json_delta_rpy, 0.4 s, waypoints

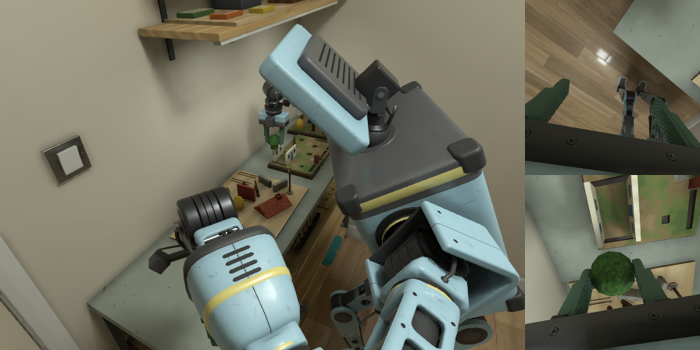R 371 -521 140, 0 0 -100, -93 36 0, 52. L 408 301 244, -1 0 -100, 0 -100 0, 110. Base. Camera 290 624 741, 10 -82 -56, -100 -9 -4

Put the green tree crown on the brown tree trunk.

{"right": {"position": {"x": -56.6, "y": -107.7, "z": 2.8}, "rotation": {"roll": -0.4, "pitch": 0.1, "yaw": -2.6}, "grip": 0.35}, "base": {"forward": -0.1, "left": 0.1, "turn_left": 0.0}}
